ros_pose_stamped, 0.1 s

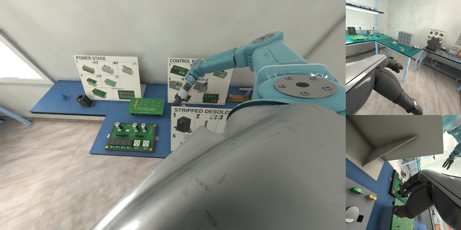R 395 -370 925, 34 30 -89, -39 91 16, 38, tips 15 20 124, 21 73 125, 4 74 125. L 421 297 1185, 76 11 -64, 15 -99 0, 96, tips 15 12 123, 21 -106 124, 4 -106 125. Base. Head -44 56. Camera 90 -49 1448, 40 -38 -83, -69 -72 0
right_pose: {position: {x: 0.3948, y: -0.3696, z: 0.9247}, orientation: {x: -0.179, y: 0.956, z: 0.119, w: 0.198}}
right_gripper: {position: 0.0384}
right_thumb: {thumb_x: 0.0146, thumb_y: 0.0201, thumb_z: 0.1242}
right_index: {index_x: 0.0210, index_y: 0.0733, index_z: 0.1253}
right_middle: {middle_x: 0.0041, middle_y: 0.0735, middle_z: 0.1251}
left_pose: {position: {x: 0.4206, y: 0.2968, z: 1.1847}, orientation: {x: -0.904, y: -0.066, z: -0.421, w: 0.030}}
left_gripper: {position: 0.0960}
left_thumb: {thumb_x: 0.0152, thumb_y: 0.0120, thumb_z: 0.1231}
left_index: {index_x: 0.0212, index_y: -0.1056, index_z: 0.1243}
left_middle: {middle_x: 0.0041, middle_y: -0.1062, middle_z: 0.1253}
base: {forward: 0.0000, left: 0.0000, turn_left: 0.000}
head: {pan: -0.762, tilt: 0.979}

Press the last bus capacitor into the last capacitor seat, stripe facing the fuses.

right_pose: {position: {x: 0.3734, y: -0.3961, z: 0.9213}, orientation: {x: -0.303, y: 0.932, z: 0.084, w: 0.182}}
right_gripper: {position: 0.0379}
right_thumb: {thumb_x: 0.0148, thumb_y: 0.0201, thumb_z: 0.1243}
right_middle: {middle_x: 0.0042, middle_y: 0.0728, middle_z: 0.1251}
base: {forward: -0.0001, left: 0.0000, turn_left: 0.000}
